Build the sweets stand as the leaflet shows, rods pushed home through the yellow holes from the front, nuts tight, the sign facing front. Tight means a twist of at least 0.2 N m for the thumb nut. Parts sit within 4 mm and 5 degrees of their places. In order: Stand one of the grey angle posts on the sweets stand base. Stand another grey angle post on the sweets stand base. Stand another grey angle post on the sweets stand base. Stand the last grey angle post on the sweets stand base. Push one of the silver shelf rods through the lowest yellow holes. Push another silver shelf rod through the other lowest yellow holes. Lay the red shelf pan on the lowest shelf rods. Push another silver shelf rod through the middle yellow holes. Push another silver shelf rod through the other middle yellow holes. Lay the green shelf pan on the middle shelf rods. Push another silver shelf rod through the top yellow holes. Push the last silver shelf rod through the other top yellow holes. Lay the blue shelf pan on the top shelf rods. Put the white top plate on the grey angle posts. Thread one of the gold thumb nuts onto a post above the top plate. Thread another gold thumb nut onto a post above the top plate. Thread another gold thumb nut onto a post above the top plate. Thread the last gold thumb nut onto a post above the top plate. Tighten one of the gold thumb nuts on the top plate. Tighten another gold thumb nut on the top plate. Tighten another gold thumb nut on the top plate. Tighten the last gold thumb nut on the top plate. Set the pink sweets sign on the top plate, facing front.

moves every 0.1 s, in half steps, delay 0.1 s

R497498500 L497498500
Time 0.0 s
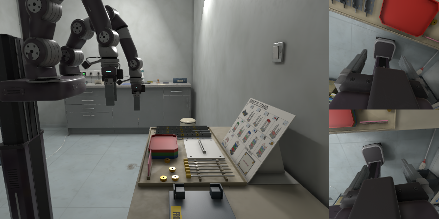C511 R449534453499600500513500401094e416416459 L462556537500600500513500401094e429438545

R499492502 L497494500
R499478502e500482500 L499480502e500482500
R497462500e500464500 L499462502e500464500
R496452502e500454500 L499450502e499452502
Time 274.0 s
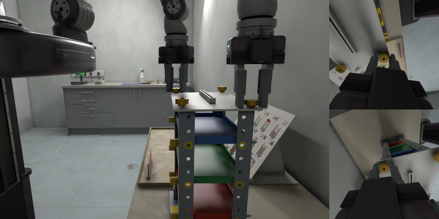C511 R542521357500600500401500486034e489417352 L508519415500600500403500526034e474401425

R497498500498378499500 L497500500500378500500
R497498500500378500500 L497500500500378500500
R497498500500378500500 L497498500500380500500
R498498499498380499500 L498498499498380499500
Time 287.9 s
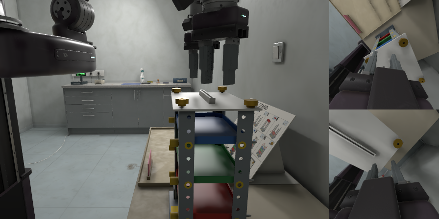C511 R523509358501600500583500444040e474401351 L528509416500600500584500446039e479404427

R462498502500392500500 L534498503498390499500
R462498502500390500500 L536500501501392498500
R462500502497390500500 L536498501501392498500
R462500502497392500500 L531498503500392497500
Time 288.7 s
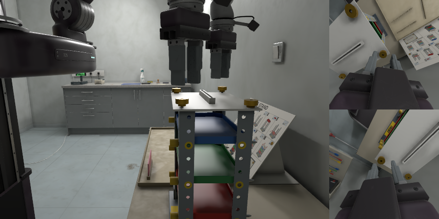C511 R508509359501600500554500584040e465396352 L541509417499600500560501580039e487411427

R492498501500434500500
R497498500500464500500
hold
R498500499500498500500
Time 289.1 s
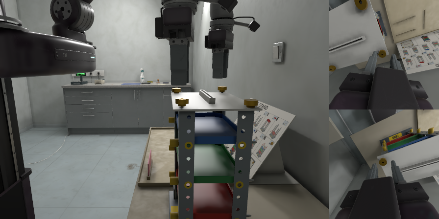C511 R507509359500600500516500599040e465396352 L541509417500600500551500586039e486410427

hold
R497498500
hold
R497500500 L498500499
R500514497 L502512494
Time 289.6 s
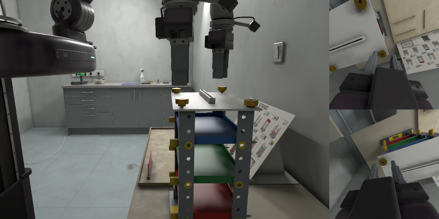C511 R507509359500600500516500599040e465396352 L541509416500600500551500586039e486410427

R501530493 L506524487
R502534494 L507528488
R500528497 L502526494500500500500
R498524499 L498524499
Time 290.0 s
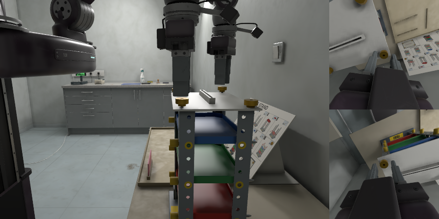C511 R507516358500600500516500599040e469400352 L543515414500600500551500586039e489414426

R497522500500500500460 L494522501500500500461
R496514502 L496514502
hold
hold
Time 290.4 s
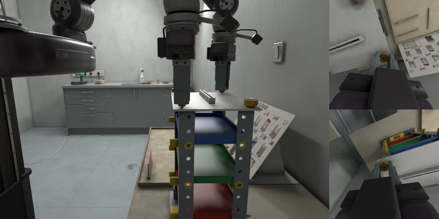C511 R507518358500600500516500599025e471401352 L542517414500600500551500586026e490416426

R497504500500506500494 L499502502500506500494
R497504500500544500500 L499502502500544500500
R497506500501590498500 L497502500500590500500
R497506500503616500500 L498504499500616500500
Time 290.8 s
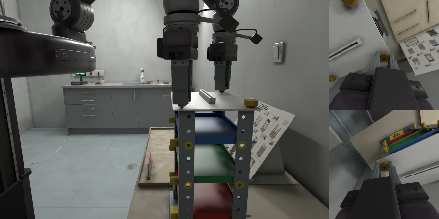C511 R507518358501600500546500589025e471401352 L542517414500600500575500566026e490416426

R497504500502622501500 L498504499500622500500
R496504502502624501500 L499504502500622500500
R496504502502624501500 L499504502500624500500
R497504500502622501500 L497504500500624500500
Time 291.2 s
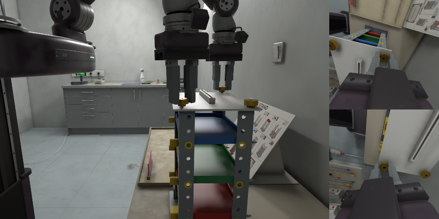C511 R507518358501600500598499520025e471401352 L542517414500600500598500483026e490417426

R497504500502622501500 L497504500500622500500
R497504500502624501500 L497504500500622500500
R497504500502624501500 L497504500500622500500
R497504500502622501500 L497504500500624500500
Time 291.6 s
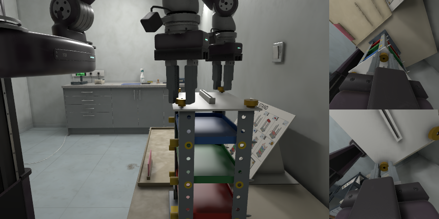C511 R507518358500600500577500436025e471401352 L542518414501600500549500413026e490416426

R497504500500622500500 L497504500502624501500
R497504500500622500500 L497504500502622501500
R499504502503624500500 L497504500502622501500
R497504500503624500500 L499504502502622501500
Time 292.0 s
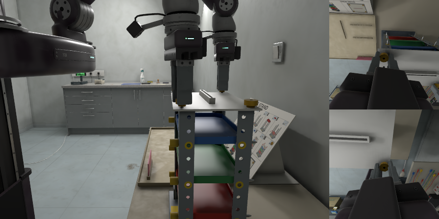C511 R507518358500600500499500400025e471401352 L542518414500600500463500407026e490417426

R497504500502622501500 L499504502502622501500
R497504500502622501500 L499504502500622500500
R499504502502624501500 L497504500500624500500
R497504500501624498500 L497504500500624500500
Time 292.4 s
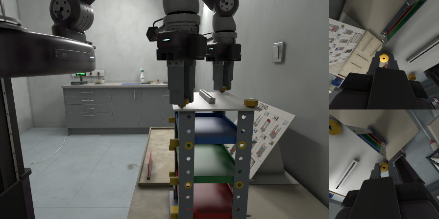C511 R507519358500600500422500438025e471402352 L543518414500600500404500470026e490417426

R497504500501622498500 L497504500500622500500
R497504500502622501500 L497504500500622500500
R497504500502622501500 L497504500500622500500
R497504500500624500500 L497504500500624500500
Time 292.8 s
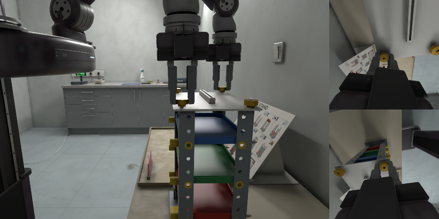C511 R507519358500600500402500521025e471402352 L542518414500600500417500555026e490417426

R497504500500618500500 L497504500500618500500
R497504500501578498500 L497504500500578500500
R497504500500526500510 L497504500500526500510
R497504500500462500500 L497504500500462500508
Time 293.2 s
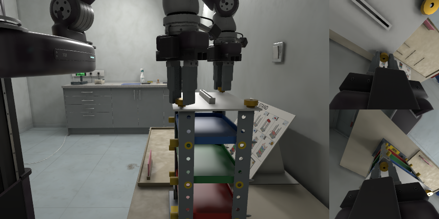C511 R507519358500600500428500570030e471402352 L542518414500600500459500591026e490417426

R497502500500410500500 L497504500500410500500
R497498500498384499500 L499498502501384498500
R497498500498380499500 L497496500501380498500
R497498500500378500500 L496496499500378500500
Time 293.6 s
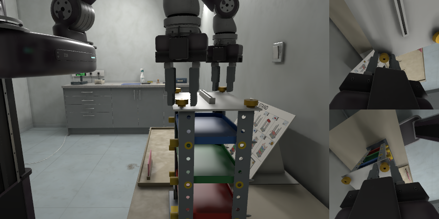C511 R507519358500600500400500502035e471402352 L543518414500600500408500538034e490417425

R497498500500378500500 L497498500500378500500
R497498500498378499500 L499498502500378500500
R497498500498380499500 L499498502500380500500
R497498500499380502500 L497498500498380499500
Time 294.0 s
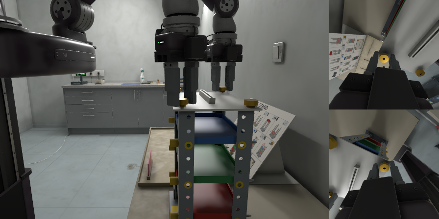C511 R507519358501600500436500424035e471402352 L543518414500600500412500453034e490417426

R497500500499378502500 L497500500500378500500
R497500500498378499500 L497498500500378500500
R497498500498378499500 L497498500500378500500
R497498500498378499500 L497498500500378500500
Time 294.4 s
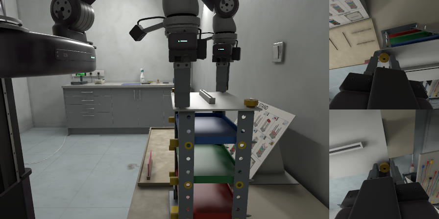C511 R507519358500600500519500402035e471402352 L542518414500600500482500402034e490417426

R498498499500378500500 L497498500500378500500
R498500499499380502500 L498498499500380500500
R497500500497380500500 L498500499500380500500
R499498502498378499500 L497500500501378498500
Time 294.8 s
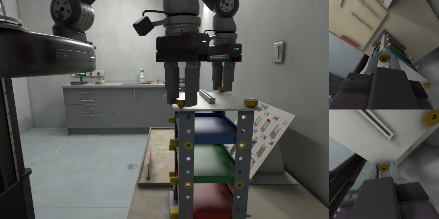C511 R507519358500600500588500453035e472402352 L543518414499600500565500424034e490417426

R497498500498378499500 L496498502501378498500
R497498500498378499500 L497498500498378499500
R497498500498380499500 L497498500498378499500
R497498500500380500500 L497498500500380500500
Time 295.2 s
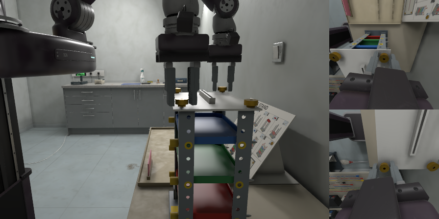C511 R507519358500600500592500539035e471402352 L542518414500600500600500503034e490417426

R497500500500378500500 L497498500500380500500
R498500499498378499500 L498498499501378498500
R498498499498384499500 L497498500501384498500
R497498500500424500500 L497498500500424500500
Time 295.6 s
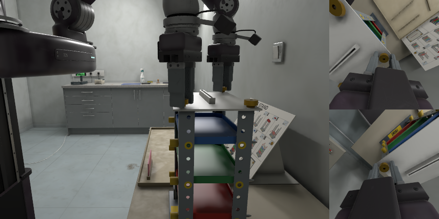C511 R507519358500600500529500596035e472402352 L542518414500600500562500578034e490417425

R497498500500470500500 L497498500500470500500
hold
hold
R499498502500550500487 L497498500500550500487
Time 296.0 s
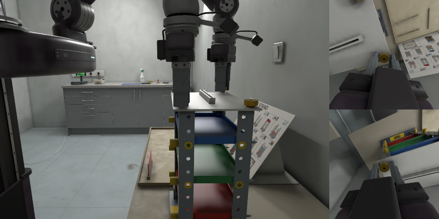C511 R507519358500600500516500599035e472402352 L542518414500600500551500586034e490417425

R497500500500598500500 L497498500500598500500
R497500500501620498500 L499498502500620500500
R497500500501622498500 L499498502500622500500
R497500500503622500493 L497498500500622500493
